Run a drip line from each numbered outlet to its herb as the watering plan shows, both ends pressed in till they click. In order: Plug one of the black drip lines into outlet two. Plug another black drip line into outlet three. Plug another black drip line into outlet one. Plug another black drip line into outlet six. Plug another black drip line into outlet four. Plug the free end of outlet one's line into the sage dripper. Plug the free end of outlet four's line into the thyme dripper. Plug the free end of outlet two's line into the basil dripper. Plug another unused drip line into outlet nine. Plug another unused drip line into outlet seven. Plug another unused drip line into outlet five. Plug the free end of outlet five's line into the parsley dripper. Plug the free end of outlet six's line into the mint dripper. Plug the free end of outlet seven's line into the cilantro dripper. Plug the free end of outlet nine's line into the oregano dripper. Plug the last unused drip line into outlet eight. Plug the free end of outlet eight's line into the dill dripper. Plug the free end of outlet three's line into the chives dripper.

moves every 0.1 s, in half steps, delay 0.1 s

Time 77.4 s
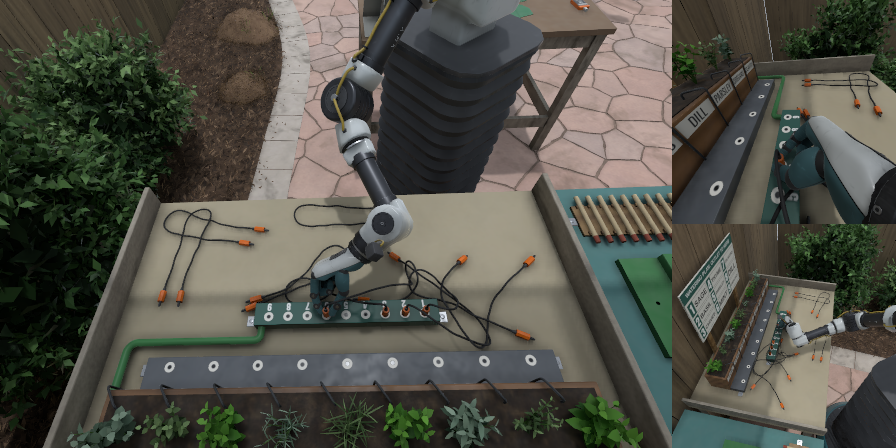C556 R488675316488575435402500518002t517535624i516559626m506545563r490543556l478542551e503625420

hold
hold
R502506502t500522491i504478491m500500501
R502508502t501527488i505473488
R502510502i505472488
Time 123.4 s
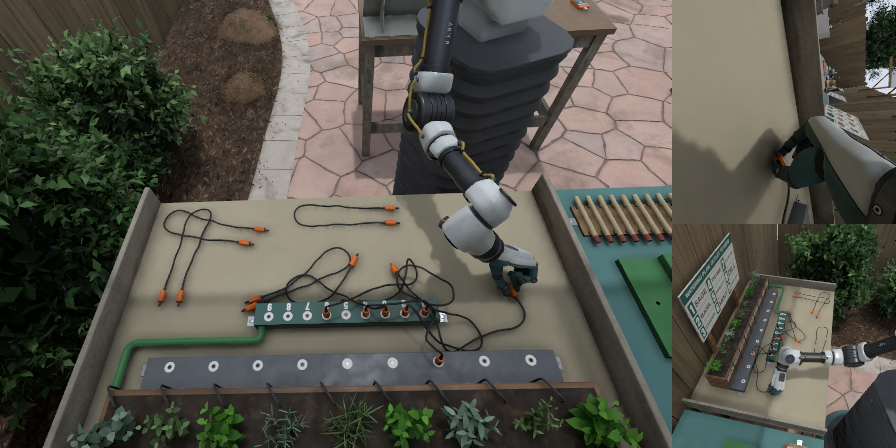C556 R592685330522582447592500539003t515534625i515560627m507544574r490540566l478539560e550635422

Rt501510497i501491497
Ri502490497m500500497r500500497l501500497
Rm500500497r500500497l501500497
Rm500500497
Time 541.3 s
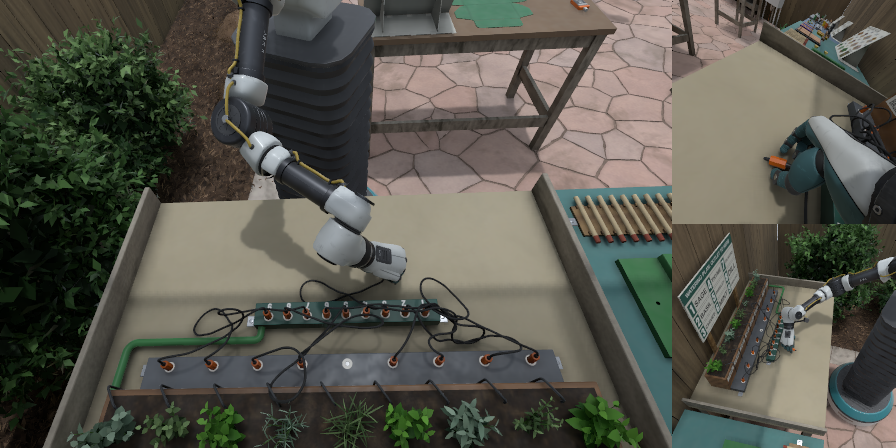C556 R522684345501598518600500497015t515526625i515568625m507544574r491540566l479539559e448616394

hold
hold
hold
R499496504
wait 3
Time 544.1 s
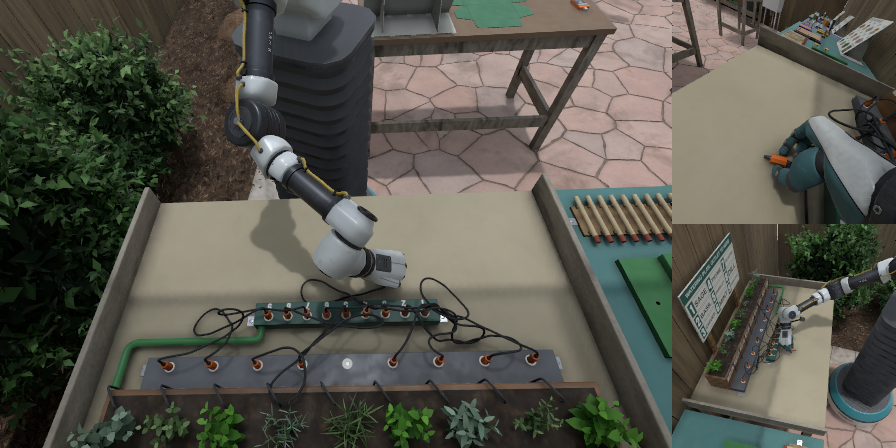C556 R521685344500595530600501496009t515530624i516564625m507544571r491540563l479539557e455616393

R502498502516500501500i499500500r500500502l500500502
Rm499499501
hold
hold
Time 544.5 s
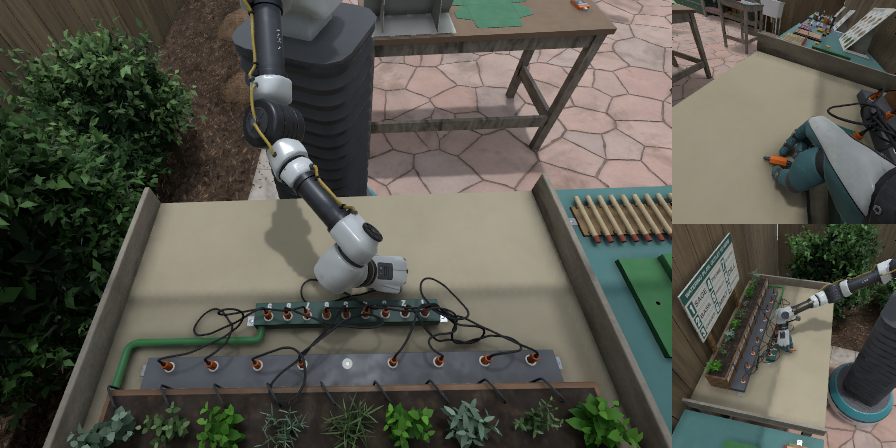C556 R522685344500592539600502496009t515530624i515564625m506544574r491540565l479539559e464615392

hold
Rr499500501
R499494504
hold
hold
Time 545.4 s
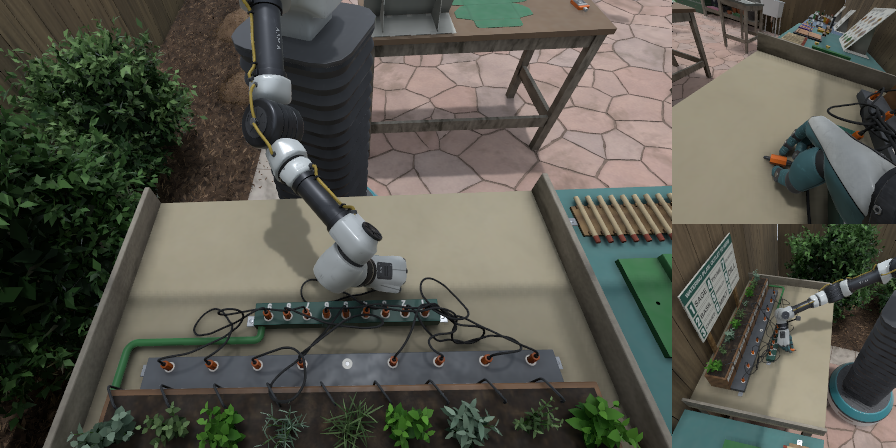C556 R522685344500592539600502496009t515530624i515564625m506543574r490540566l478539559e464615392

Rt500505500i501495500
R499498504t500501500
Rt501505498i501495498r500501499
R499498504t501509497i501491497m500500497r500500497l501500497
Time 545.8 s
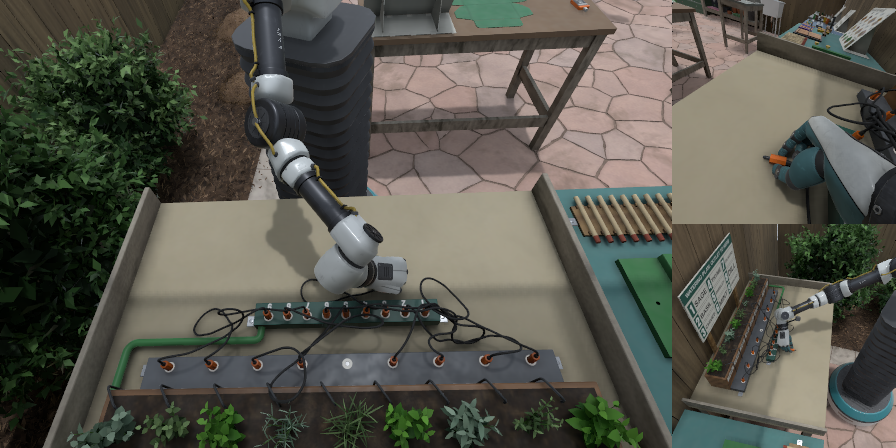C556 R522685344500592539600502497004t515533625i516560626m506543574r490540566l478539559e465615391

hold
Rm501500497r500500497
Rm501500497r500500497l501501497
Rm500500497
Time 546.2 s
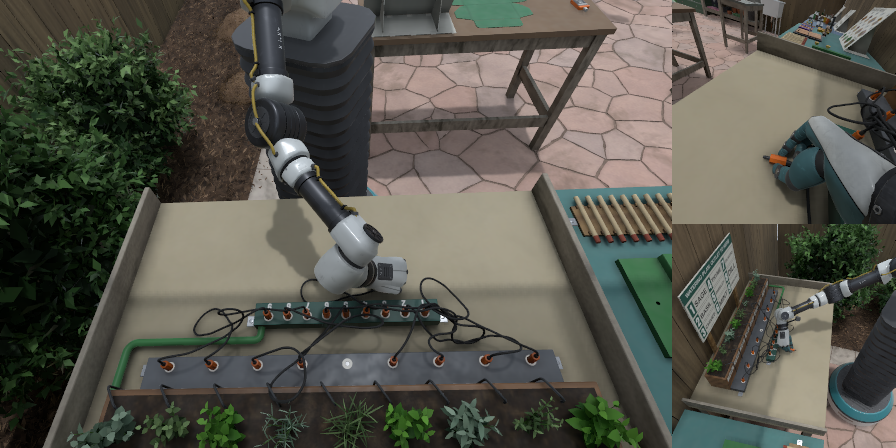C556 R522686344500592539600502497002t515534624i516559625m506543571r490540563l479539556e466615391

Rm500500497r500500497
Rm500500497r500501497l500500498
R499494504498500502500t501513496i502488496m500500497l500500498
R499492504494500501500t501515495i502486495m500500497r500501498
R499488504488500499500t501513496i502488496m500500497r500501498l500501498
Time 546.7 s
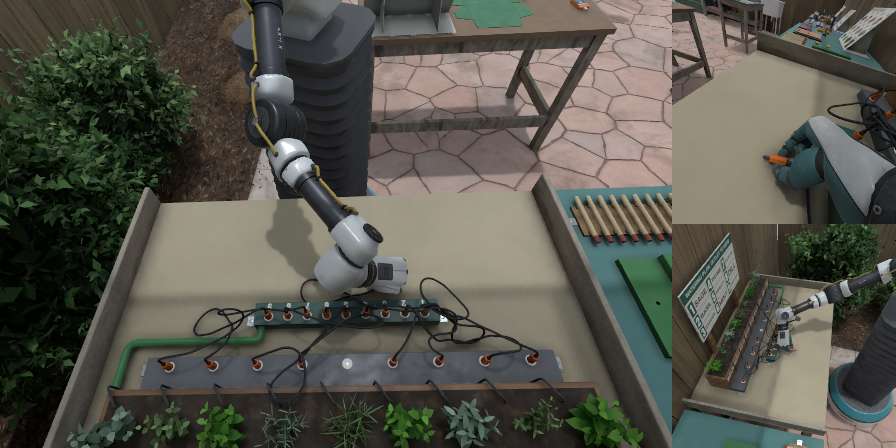C556 R522685344499592539600502497002t515534624i516559625m507544567r490540559l479540553e465615392

R499484506482502500500t500508498i501493498
R500482510475502501500t501506498i501494498m500501499r500501499
R500482510469502500500r500502500l500501500
R499482512465502499500l500500501
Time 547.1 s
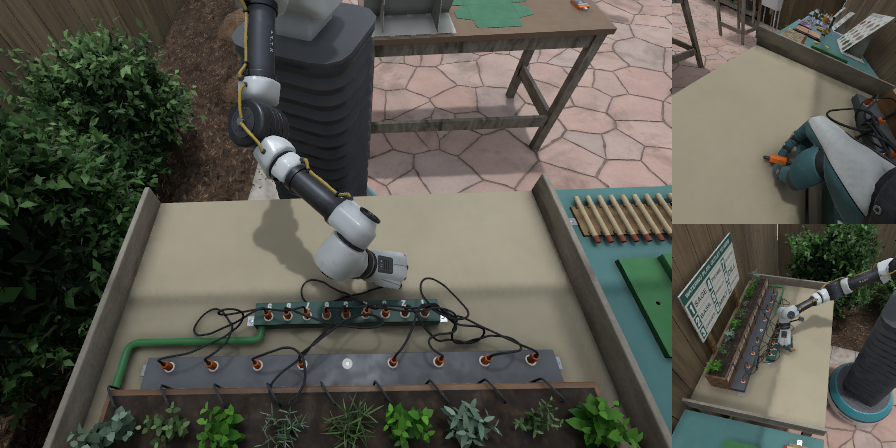C556 R522684344499596527600502496003t515534624i516559625m507544564r490541557l478541551e454616393

R501484513463502500500m500500501
R501486513463502502500
R502488511461502502500
R502490511461502502500
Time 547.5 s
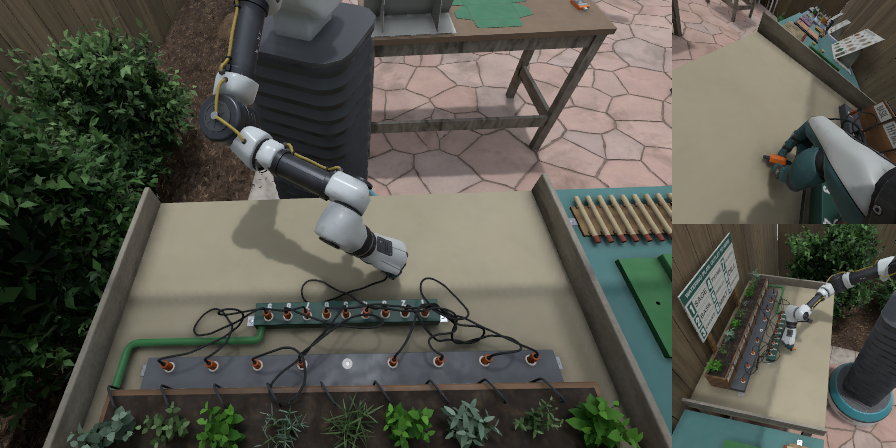C556 R522681345499600503600501494003t515534624i516559625m507544564r490543557l478541552e441615395

R501492513463502502500t500507498i501493498r500499500
R503492513463502502500
R504492511461502502500t500509498i501492498m500500499r499500499
R502496511460504504500t501511497i502490497l500501499
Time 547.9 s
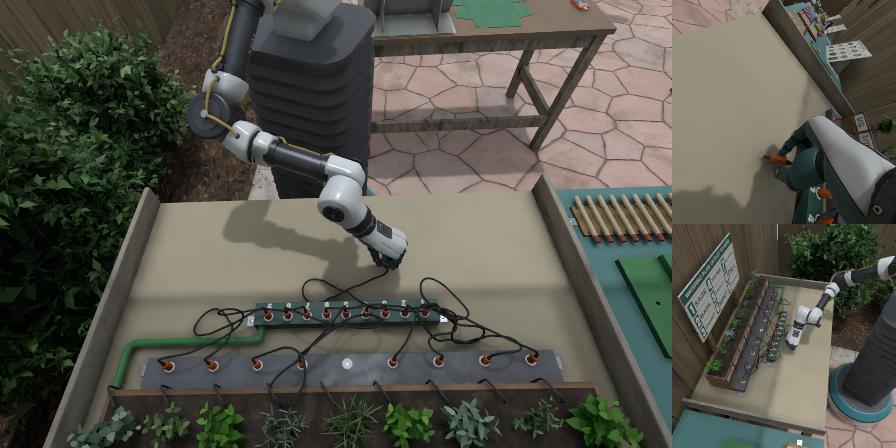C556 R522680345497597476600501492003t515534624i516559625m507544565r490542557l478541552e433617400

R502496511460504504500t501512497i502488496
R502498511460504504500t501513496i502487495m500501499
R502496509460504504500t501514495i502485494
R503498507462504506500i502486495
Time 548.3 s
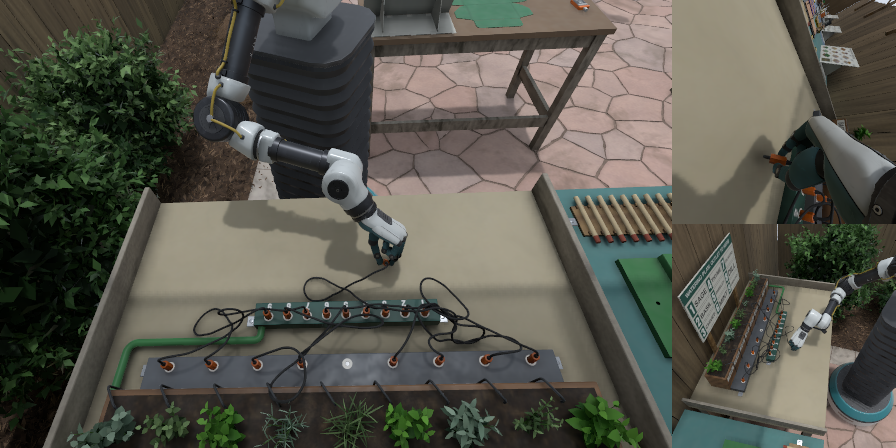C556 R522679346495587451599500489002t515534624i516559625m507545563r489543557l478542551e432625410

R503498507466504505500r500501499
R503500507471504504500
R501500504475502503500t501512496i502488496
R503500505481502504500t500507498i501493498
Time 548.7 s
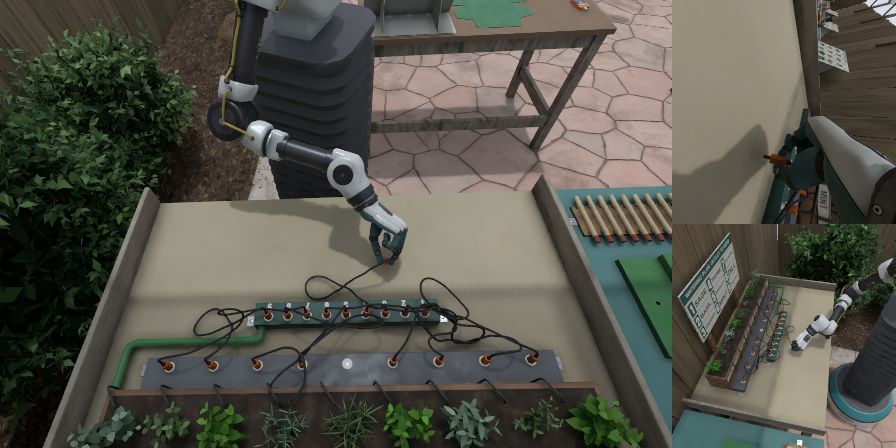C556 R522678347491574433599500486003t515534624i516559625m507545563r490543556l478542551e435633421

R503500503487502503500t500506498i501494498r500499500
R503498503m500499501r500499501l501499501
R502498502496500501500
Rr500500501
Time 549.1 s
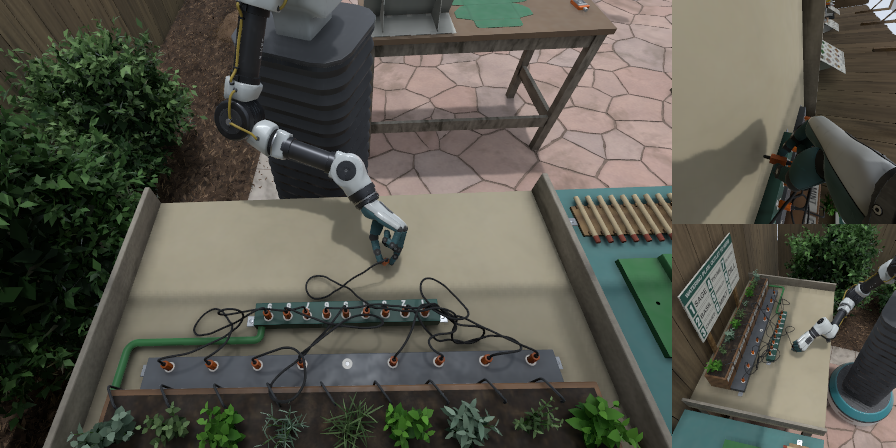C556 R522679347489566426599500485003t515534624i516559625m507545563r490543556l478542551e436636425

hold
R502496500
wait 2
R502502502
R502508502
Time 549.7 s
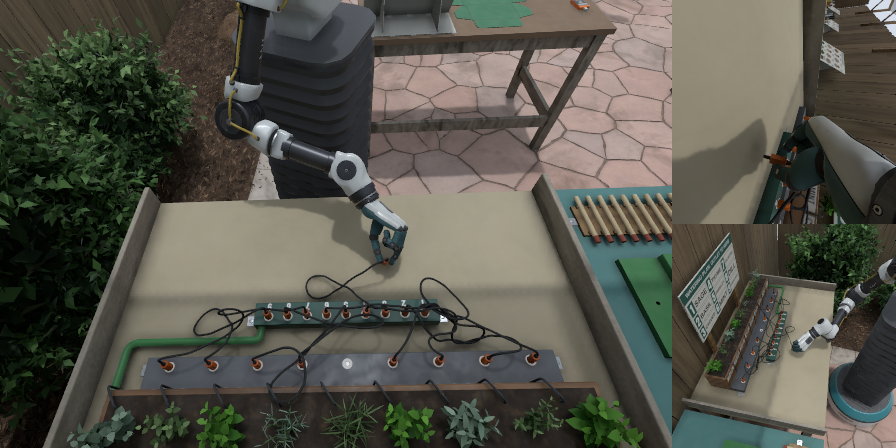C556 R522678347489566425599500485003t515534624i516559625m507544564r490543557l478541552e436636426

R500512502
R500510500
R502506500
R503502503
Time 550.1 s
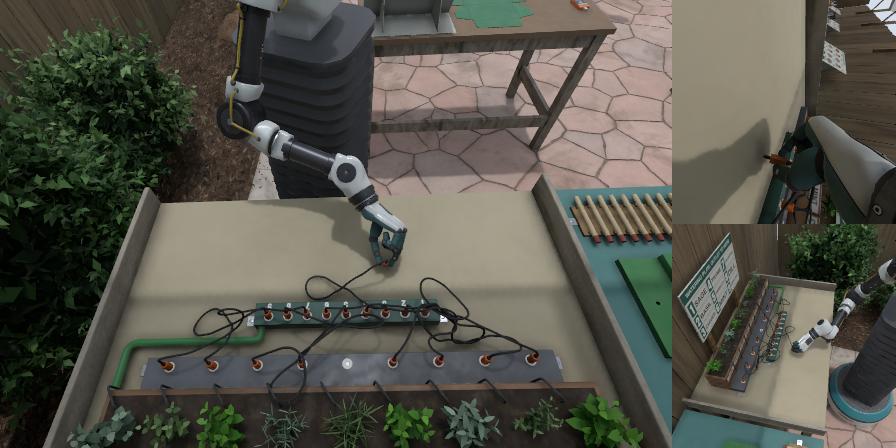C556 R522681347489566425599500485003t515534624i516559625m507544564r490543557l478541552e437637426

R503500507
R502498509
R502498511
R502498511
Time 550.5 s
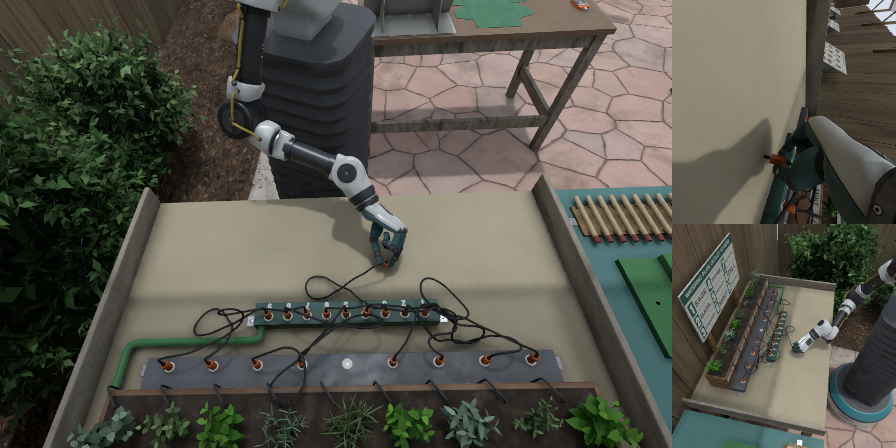C556 R522681348489566425599500485003t515534624i516559625m507544564r490543557l478541552e437638427

hold
hold
hold
Rt502506499m500500501
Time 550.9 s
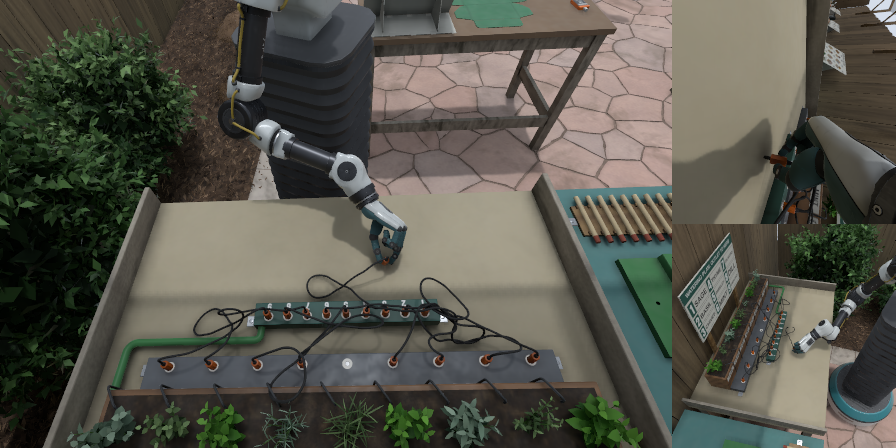C556 R522681349489566425599500485003t515534624i516559625m507544564r490543557l478541552e437638428

hold
R504498501
R504500501
R504500501
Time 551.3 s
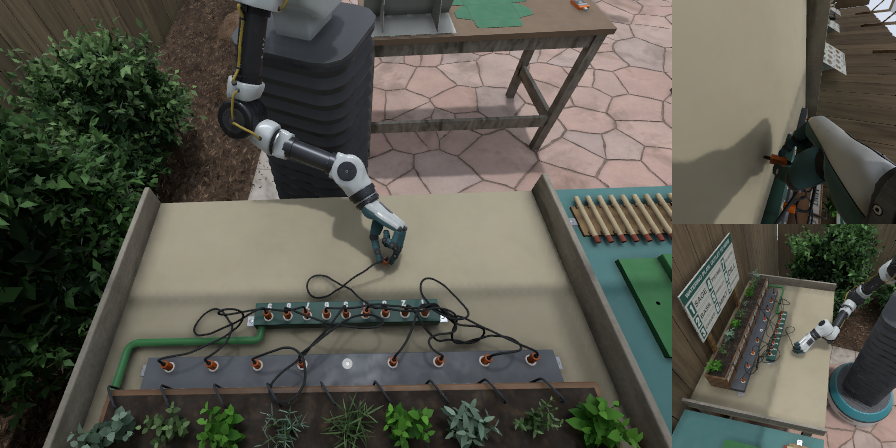C556 R523681349489566425599500485003t515533624i516559625m507544565r490543557l478541552e437638428

Rt502508498
Rt502510498i501492498m500500499
Rt503511497i502490497r500500499
R502496500t503513496i502488496l500501499
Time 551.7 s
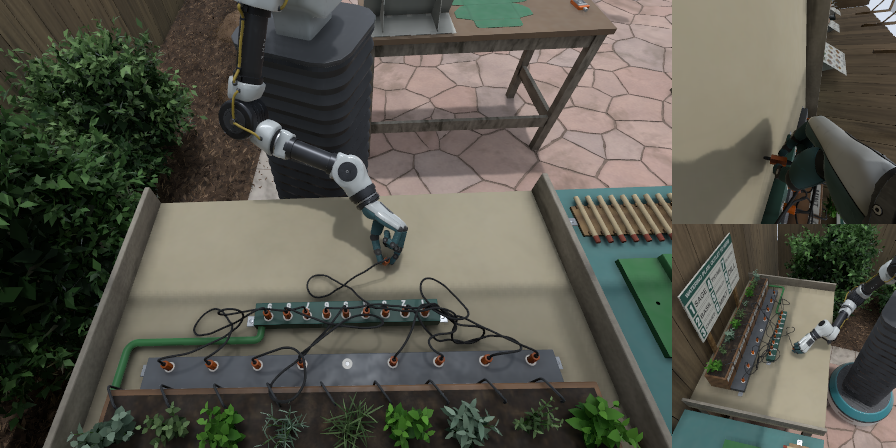C556 R523682349489566425599500485003t514534624i516559625m507544565r490543557l478541552e438638428

R502486500498500500500t503514495i502486495m500501499
R502472498494502501500t504513496i502487496r500501499
R503458495492502500500t501508498i501492498
R501448488489504502500t501505498i501494498
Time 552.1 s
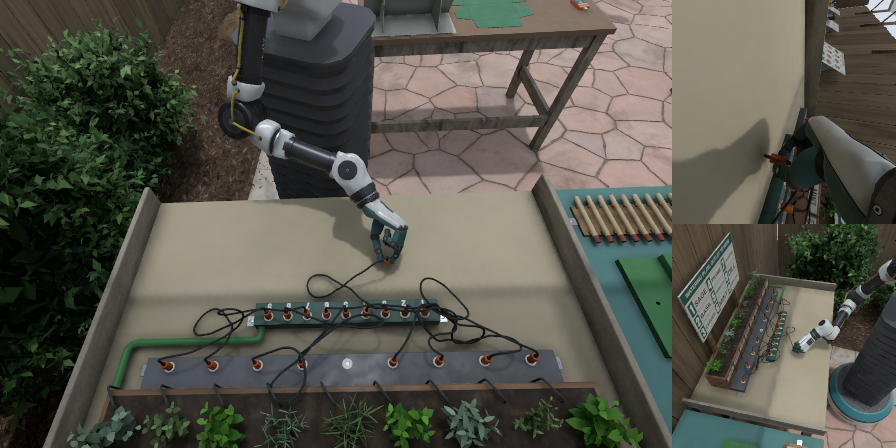C556 R523679348489565424599500485002t516535624i516559625m507545563r490543556l478542551e437638428

R498438479489506502500t500506498m500499501r500500501l501499501
R496430469489508502500r500499501
R497426458491510502500
R492430449496510501500
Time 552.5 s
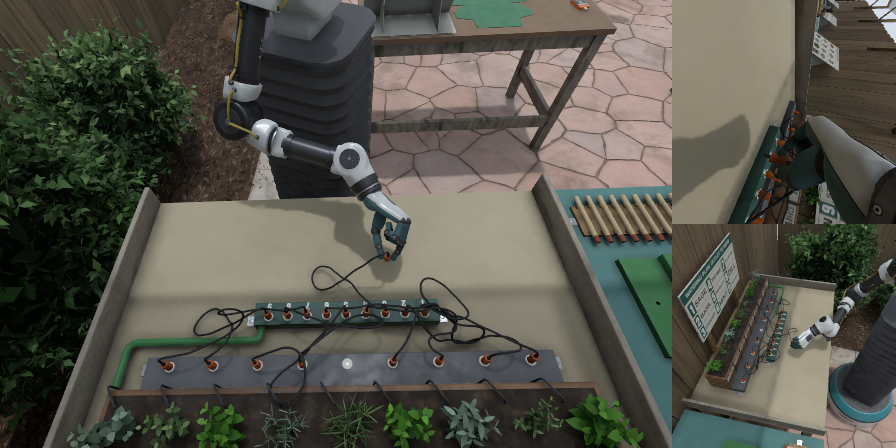C556 R522668344485559421598500481003t517534624i516559625m507544564r490543557l478541552e436635423

R490436443498510502500
R487442436498510502500
R484448433498510500500
R480456428496510499500
